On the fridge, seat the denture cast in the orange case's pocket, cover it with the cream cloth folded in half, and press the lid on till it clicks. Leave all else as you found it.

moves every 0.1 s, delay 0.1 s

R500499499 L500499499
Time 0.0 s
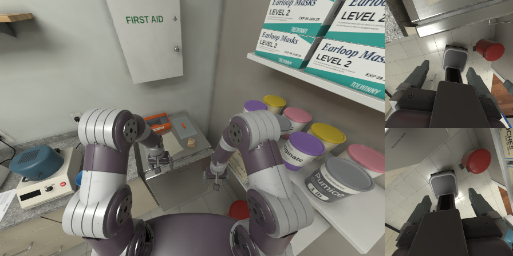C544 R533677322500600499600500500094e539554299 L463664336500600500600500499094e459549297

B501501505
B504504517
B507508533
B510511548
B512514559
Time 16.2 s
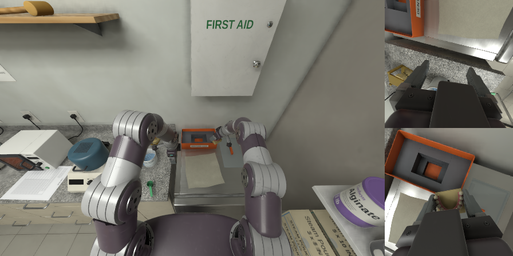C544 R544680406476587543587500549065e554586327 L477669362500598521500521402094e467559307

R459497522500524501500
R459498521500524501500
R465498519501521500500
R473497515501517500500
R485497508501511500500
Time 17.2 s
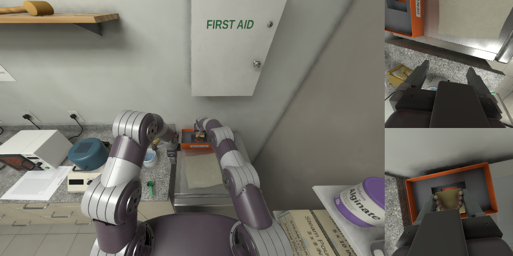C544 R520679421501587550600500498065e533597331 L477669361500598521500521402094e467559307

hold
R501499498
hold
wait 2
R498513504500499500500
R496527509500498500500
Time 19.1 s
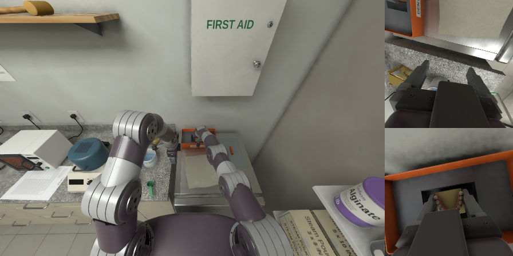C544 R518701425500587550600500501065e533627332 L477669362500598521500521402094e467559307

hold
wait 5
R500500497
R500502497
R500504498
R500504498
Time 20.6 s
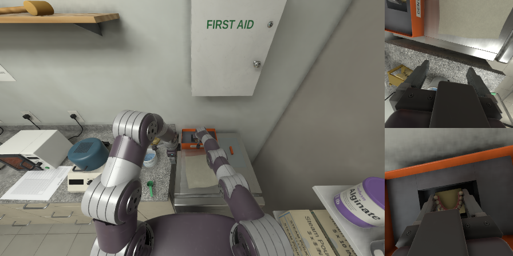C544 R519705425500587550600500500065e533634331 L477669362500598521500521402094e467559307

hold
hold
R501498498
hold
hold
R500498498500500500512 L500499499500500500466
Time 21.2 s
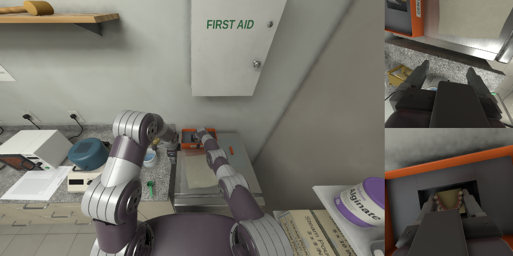C544 R519705425500587550600500500065e533634331 L477669362500598521500521402094e467559307

hold
R500498498500499500500
hold
hold
R501489497e499470507
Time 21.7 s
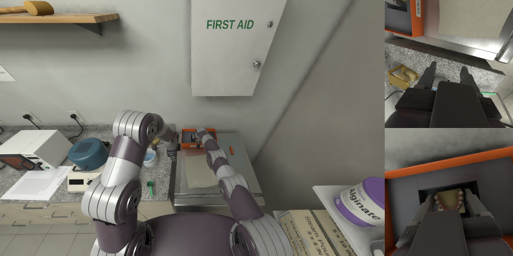C544 R518704425499587550600500501077e533635331 L477669362500598521500521402060e467559307

R500476494
R502462486499497499500
R505456476498491497500
R510463469496482495500
R514481463493475493500
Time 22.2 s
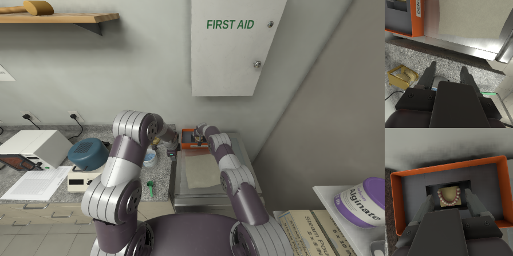C544 R519691420498587549600498507077e533605332 L477669362500598521500521402060e467559307

R517495461492471491500
R517501462492470491500
R516504463492470491500 L505504498499499500500
R516504462492469491500 L512510496498499500500
R517503462492469491500 L520517494496498500500
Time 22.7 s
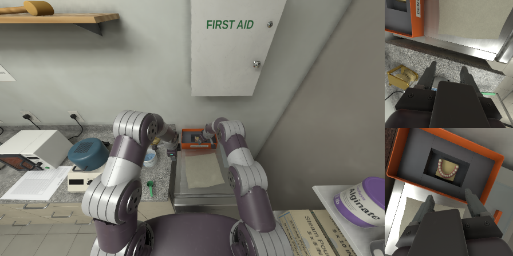C544 R527687401489593535583489555077e540586329 L477670362500598520501520402060e467559307

R517504462491469491500 L526522493494497499500
R518504462491469491500 L529525492493497499500
R518504462492470492500 L530526493493497499500
R518504462492470491500 L529527492493497499500
R518506462492469491500 L527528492494497499500
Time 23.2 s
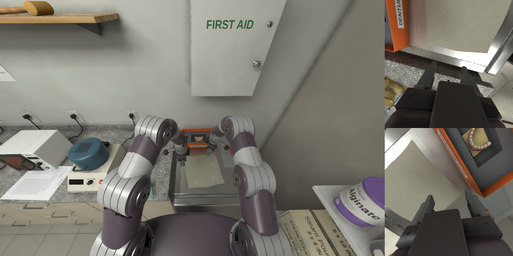C544 R535688383489598517543489590077e545579326 L489680359499599510505510401060e476569314

R516511464493472492500 L522529494496497499500
R514518468494477493500 L516528496497498499500
R510526475495483495500 L510527497498499499500
R505531482497490497500 L506526498499499499500
R502531488 L503524499
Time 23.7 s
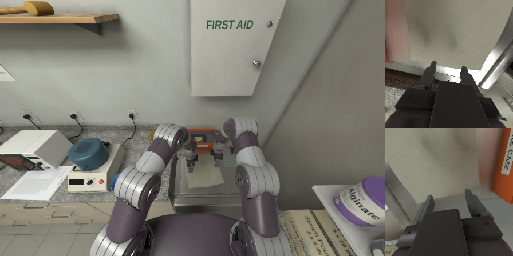C544 R543695365498600502495498600077e546580326 L501696356499600501510501401060e484583319

R500529491500499499500 L501521499
R500520494 L500514498
L499506498500500500500
L499500499
hold
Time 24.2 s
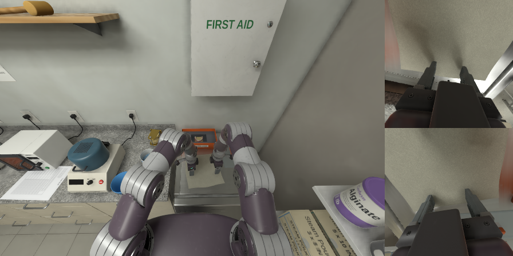C544 R544709360500600500489500599077e546588329 L502707355500600500511500401060e486591321

hold
hold
R499499500
R498500501
hold
R499499500
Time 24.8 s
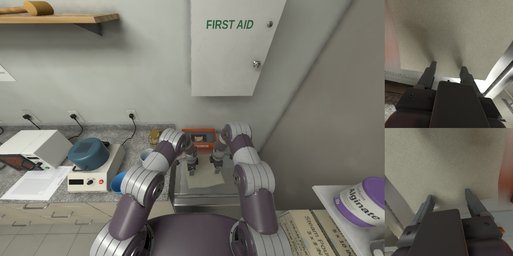C544 R544709360500600500489500599077e545589329 L502707356500600500511500401060e486591322

hold
hold
R500499498500500500483
R500502497 L500503499
R499505497 L500507499
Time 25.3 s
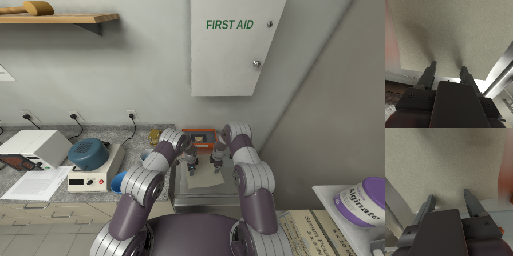C544 R544709361500600500489500599073e545589329 L502707356500600500511500401060e486591322

R499504498 L500507499
R500502498 L499504500
R500502498 L499503499
L499502499
R499502499499500500500
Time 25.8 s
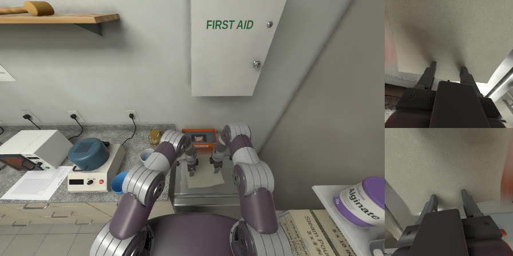C544 R544711360500600500489500599060e545590330 L502710356500600500511500401060e486594323

hold
L499502498500500499500
hold
hold
R500502499501500500490 L499502498500500500490
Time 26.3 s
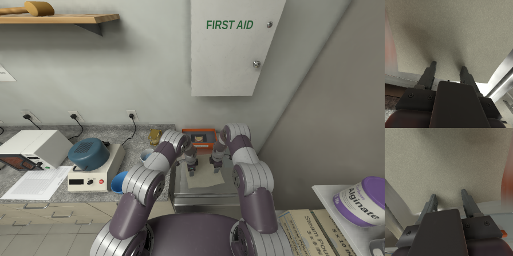C544 R544711361500600499489501599060e545591330 L502710356501600500511500401060e486594323

R500502499501500500490 L499502498500500500490
R499502499500500501490 L499503499500500500490
R499502500500501501490 L499503499500500500490
R500502500501501500490 L499502499500500500490
R500502499501500500490 L499502499500500500490
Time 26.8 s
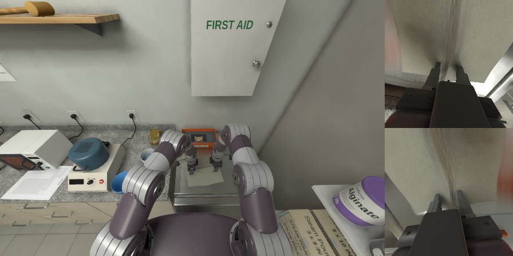C544 R544711361500600499490501599036e545591330 L502710356500600500511500401040e486594323

R500502499500500500490 L500502499500500500490
R500502500500500500490 L500502498500500500490
R499502500500500501490 L499502498500500500490
R499502499500500501490 L499502499500500500490
R500502499501500500492 L499502499500500500490
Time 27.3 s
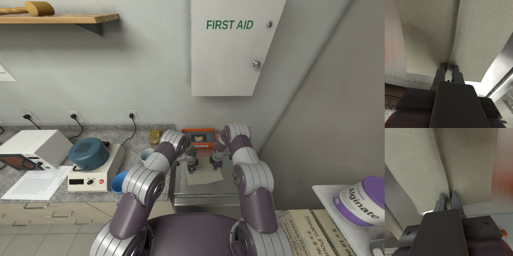C544 R544711361500600499489501599012e545591330 L502710356500600500511500401012e486594323

R500502499501500500494 L499502499500500500494
R500502499500500500495 L499502498500500500494
hold
hold
hold
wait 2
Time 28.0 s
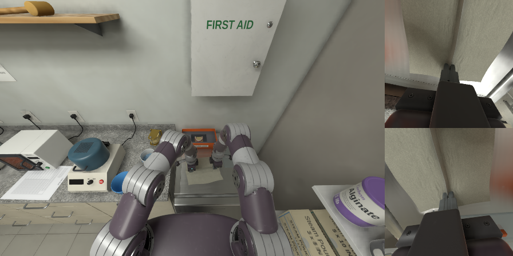C544 R544711361500600500489500599003e545590330 L502710356500600501511501401003e486594323

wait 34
R500486499 L500487499
R499470501 L500471501499500500500
R499456502 L500456503
R499449502 L499450503
R498447505502500500500 L499448507501501500500
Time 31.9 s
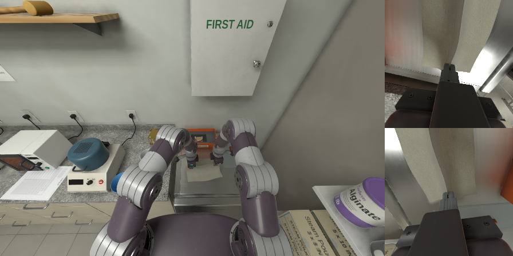C544 R543700361500600500489500599003e545581326 L502699356500600500511500401003e485585319

R497449511504501500500 L498449513503502500500
R496454520507502501500 L496455523507502500500
R494459528510504501500 L494461534511503501500
R493468534514504501500 L492470541514504501500
R492475539516504501500 L492476546516504501500
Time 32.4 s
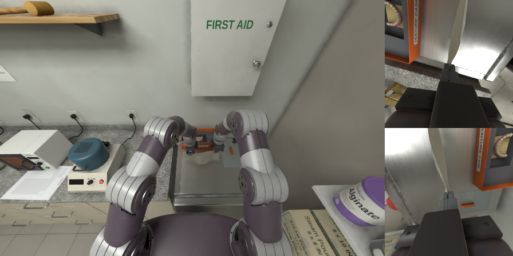C544 R542673372499599513493487599003e545566317 L501673369500599513507513401003e480570314

R493481543517504501500 L492481549517504501500
R494484546518504501500 L493485551518503501500
R496489547518503501500 L496490551518502501500
R497493549517501501500 L497494551517501501500
R498496550517500500500 L498497551517501501500
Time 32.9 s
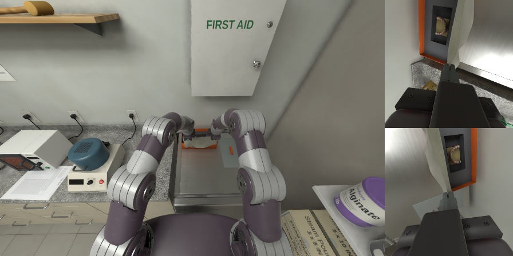C544 R539665396500590543500457590003e544566318 L498665396500591542501542409003e478573317

R499498551517500500500 L499499552517500501500
R498499551517500501500 L499500552517500500500
R499498550516500501500 L499500551517500500500
R499498550516500500500 L498500551517500500500
R500501547515500500500 L499502548516500500500
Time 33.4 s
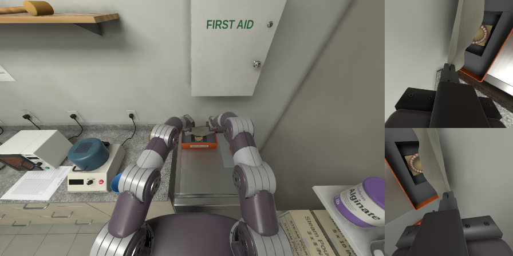C544 R539664423499575566500434575003e544580326 L498665424500575566500566425003e478588325

R500513533510500500500 L499513532
R501524515503500500500 L500525514502500500500
R501528496495500499500 L500528495496500500500
R501527482490500499500 L500527481491500500500
R500525474488500500500 L500524474488500499500
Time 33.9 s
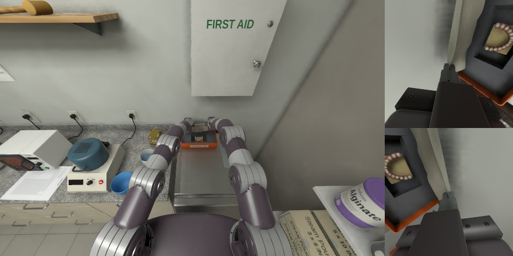C544 R539675433500572570500430572003e544597331 L498675433500572570500570428003e478608330

R500524473487500500500 L500524472487500499500
R499525474486500500500 L500523473486501500500
R499524475486500500500 L500523474486500500500
R500523475486500500500 L500523474486500499500
R500522476486500500500 L500522474486500499500
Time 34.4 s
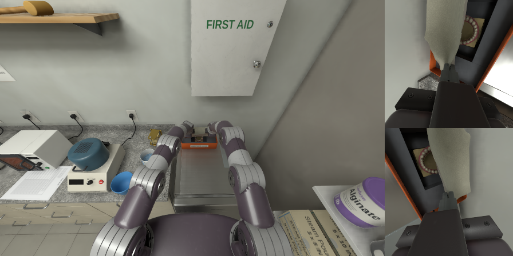C544 R539688420499586550500450586003e543599333 L498688420500587550500550413003e479609331

R500520478487500499500 L500519477487500500500
R500516481489500499500 L500517480489500500500
R500509488494500500500 L500509488
R500502495 L499502494498500500500
hold
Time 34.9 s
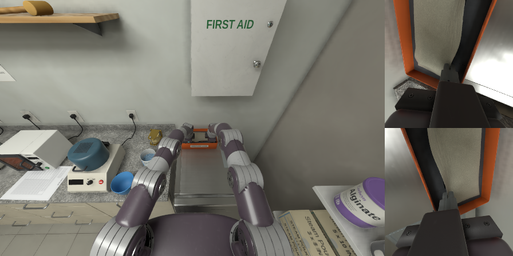C544 R539696412500594535500465594003e543603333 L498696412500594534500534406003e479614331

hold
hold
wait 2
R499489507505500500500 L500489507505500500500
R499479516510500500500 L499478516511500500500
R499471522515500500500 L499470522515500500500
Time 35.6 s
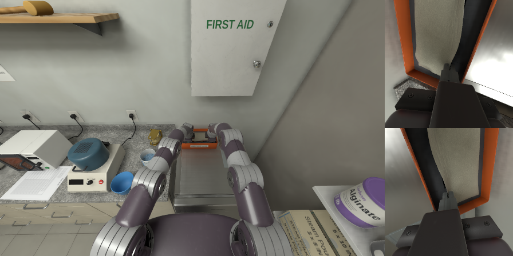C544 R539696412500594535500465594003e543602333 L498696412500594534500534406003e479613331

R499468525517500500500 L499467525517500500500
R499466528518500500500 L499466527518500501500
R499465529518500500500 L498466529518500501500
R499466528517500500500 L499466529518500500500
R499466527516500500500 L499465527516500500500
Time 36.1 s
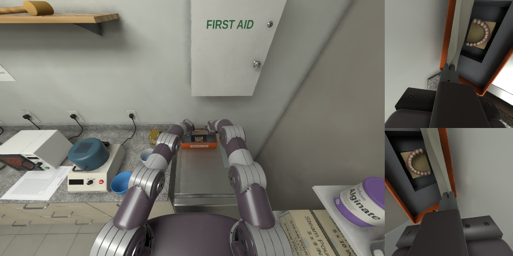C544 R539679427500578563500437578003e543596332 L498678427500578562500562422003e478605331

R499468520512500500500 L499467520512500500500
R500471512508500500500 L499471513508500500500
R500482505505500500500 L499482505505500500500
L499492500
hold
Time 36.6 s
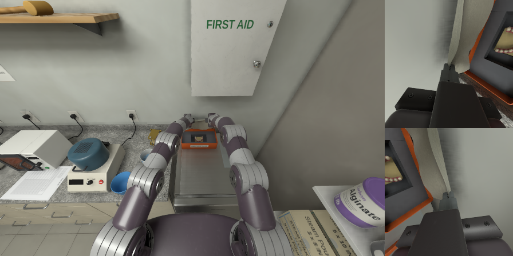C544 R539665437500565576500424565003e544595331 L498664437501565576500576435003e478604330

hold
hold
hold
hold
R499499496 L500499496
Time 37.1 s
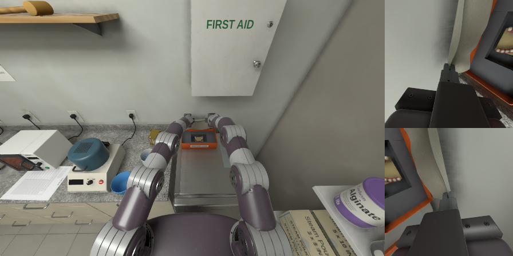C544 R539665437500564576500424564003e544595331 L498663437501565576500576435003e478604330

hold
hold
hold
hold
L499499498
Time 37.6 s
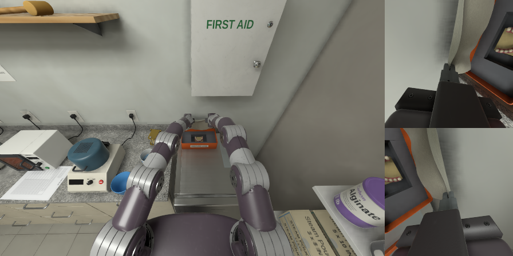C544 R539665437500564577500423564003e543595331 L498664437501565576500576435003e478603330

hold
hold
hold
hold
hold
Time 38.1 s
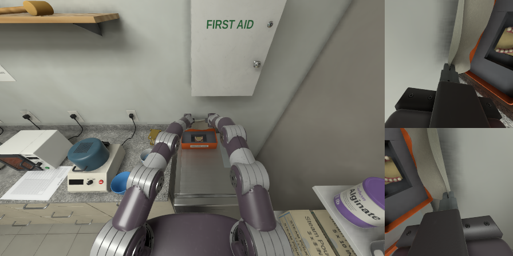C544 R539665437500564576500424564003e543595331 L498664437501565576500576435003e478604330

hold
hold
hold
hold
hold
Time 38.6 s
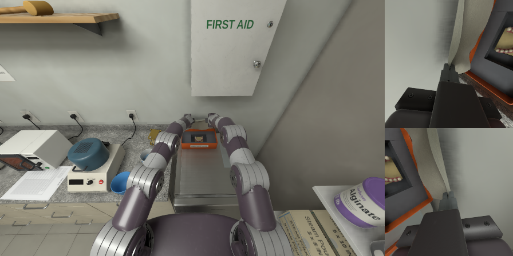C544 R539665437500564576500424564003e543595331 L498664437501565576500576435003e478604330

hold
hold
R500501503 L499501503500499501500
R500505506499500500500 L499505507499499501500
R499515501496500500500 L500515501497500500500
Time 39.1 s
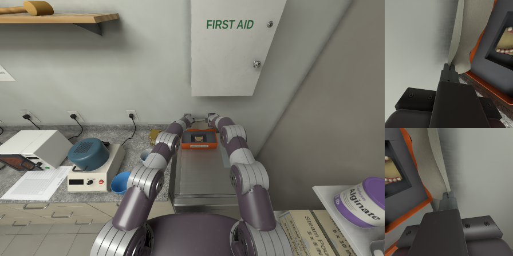C544 R539665438500564577500423564003e544596332 L498664438500565576500576435003e478605331

R499523493494500500500 L499523492495500499500
R499525482492500500500 L499525481492500500500
R500524473490500500500 L500524473490500500500
R500523470489500500500 L501522469489500500500
R500523471488500500500 L500522470488500500500
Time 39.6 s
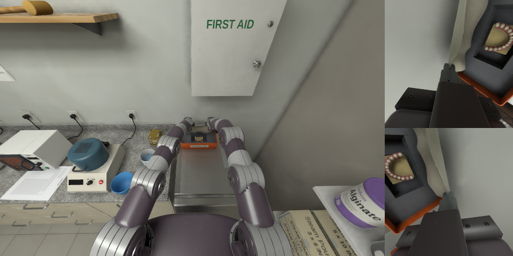C544 R539675434500572569500431572003e543599332 L498674434499572569500569428003e478610331

R500524472487500500500 L500523471487500500500
R500524473486500500500 L500524472486500499500
R500523474486500500500 L500523473486500499500
R499522474486500499500 L500522474486500500500
R499521476487500499500 L500520476487500500500
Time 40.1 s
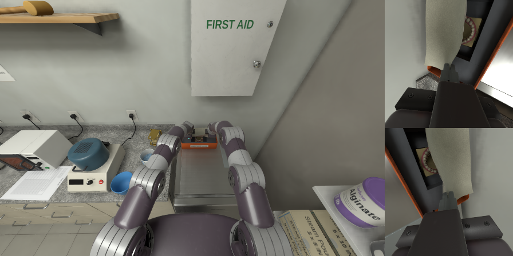C544 R539689419499587549500451587003e543599333 L498688419500587549501549413003e479608331

R500518480489500500500 L500517479489500499500
R500509488493500500500 L499510487493500499500
R500502494 L499502495
hold
hold
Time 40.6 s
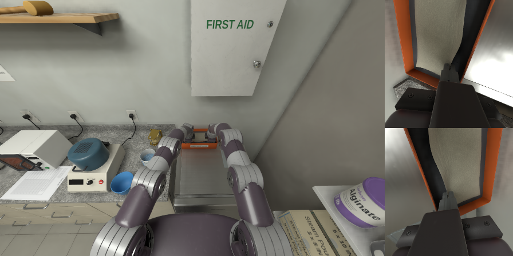C544 R538697411500594534500466594003e543603333 L498696411500594534501534406003e479612331

hold
hold
R500499500
L499498499
hold
R500498499
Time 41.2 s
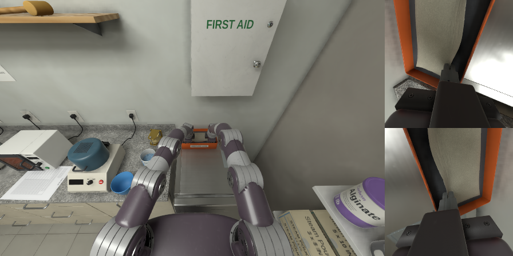C544 R539697411500594534500466594003e543603333 L498696411500594535501535406003e479612331

hold
R500499499
L500499499
R500499499500500500513 L500499499500500500513
hold
hold
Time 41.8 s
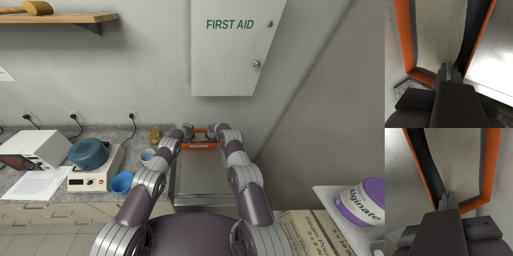C544 R539697411500594534500466594015e543603334 L498696412500594534501534406016e479613331

hold
R499491495 L499493495
R499476490 L499481491
R503465485500507502500 L499469486
R508464481499518506500 L497462480
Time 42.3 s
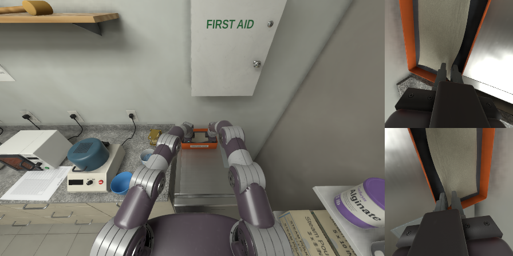C544 R539690409500594534501466594016e543598332 L498691409500594535501535406016e479607330

R513472481499529511500 L495460475
R517485484499538514500 L492462472
R519494487498542515500 L489466469
R519497488498543515500 L487468468499500501500
R518498488498544515500 L487472470
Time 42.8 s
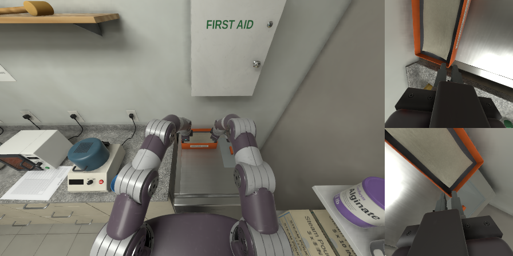C544 R547681401500594533562474574016e547583328 L494672396500594535500535406016e476580323

R518497488499544515500 L489477475
R519499489500543514500 L493485483
R520500492501544512500 L497493492
R521505494502545509500
R520508496504545505500e500502504 Le500503502
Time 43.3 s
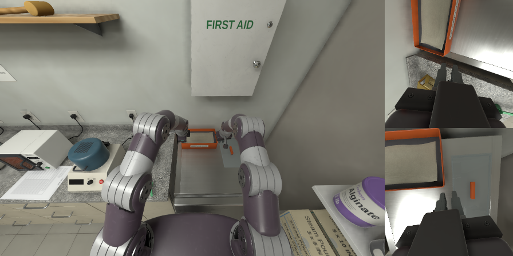C544 R557681397504595532600495503016e552579326 L490664388500594535500535406016e473567315

R521511497505546502500
R521513498505546500500
R521515498505546498500
R522515499505546497500
R522515499505546496500
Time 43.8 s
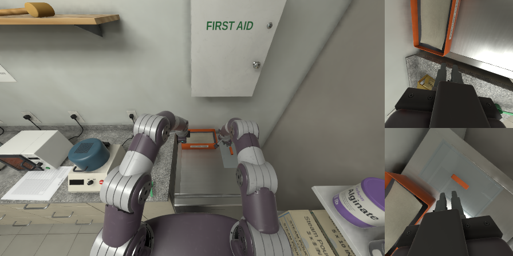C544 R569689395529592527568500427016e551586329 L490665387499594534500534406016e474568315

R521515498506545496500
R518513497505541497500
R514510497504533498500
R508506497503521498500
R503503498501509499500
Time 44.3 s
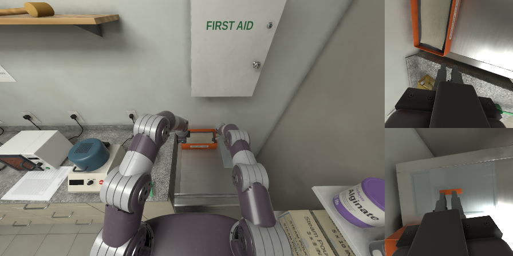C544 R578696394546589506504505400016e551604333 L490665387499594534500534406016e473568315

hold
hold
R500499498
R503499497500500500540
R507501496499500499540
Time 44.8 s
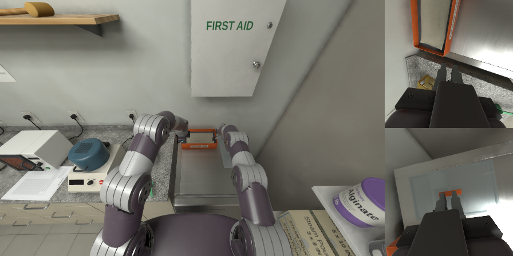C544 R579697394547588504500505400018e551607334 L490665387499594534500534406016e474568315

R510503495499499499540
R510505495499499500538
R507506496
R504507497
R502508498500500499500
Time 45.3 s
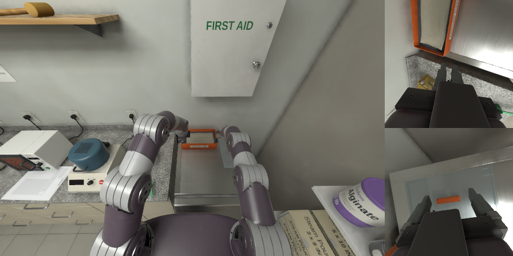C544 R583700393547588503501503400094e553608334 L490665387499594534500534406016e473568315

R500508499
R499508499
R499508499
R500509498
R500508499
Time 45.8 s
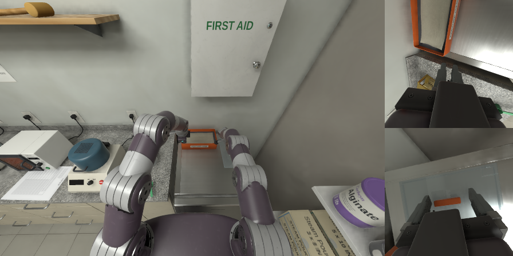C544 R584705393547588503501503400094e553613334 L490665387499594534500534406016e473568315

R499505499
R499502498
hold
R500499499
hold
hold
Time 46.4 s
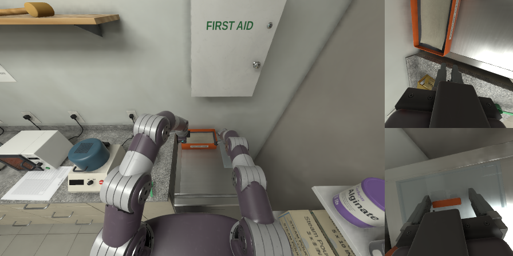C544 R584707393547588503501503400094e553616334 L490665387499594534500534406016e473568315

R499499499500500500460
R499499498500500500460
R499498498500500500460
R500499498500500500460
R500499499500500500490
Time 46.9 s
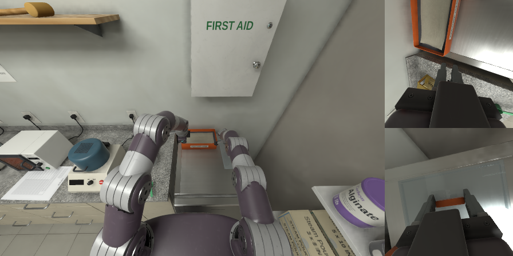C544 R584707393547588503501503400070e553616334 L490665387499594534500534406016e473568315

R500499499500500500490
R500499499500500500490
hold
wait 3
R500486491
R499472483
